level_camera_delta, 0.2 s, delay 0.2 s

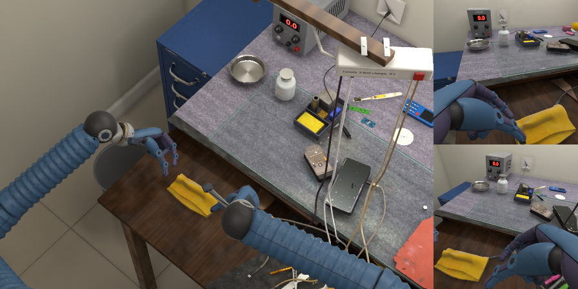R -22 1583 856, -49 82 30, 71 17 69, 20, tips 17 16 144, 15 66 142, 6 35 77, -9 31 71. L -172 1652 1013, 46 76 -46, -58 -13 -80, 13, tips 16 -20 145, 15 -61 143, 6 -35 78, -9 -31 71. Camera 1731, -2 84 55, 100 2 0

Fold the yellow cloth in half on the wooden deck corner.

R500500500500500500499t499500499i500500500m501500501r500500500 L516537495504502497495t498497500i500505499m500501500r500500498
